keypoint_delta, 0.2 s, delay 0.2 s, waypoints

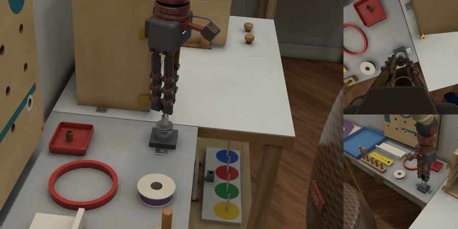R 20 523 862, 0 100 0, 42 0 91, 28. Camera 629, 3 55 84, 100 -6 0

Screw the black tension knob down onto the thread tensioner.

R500509500502499507497499494
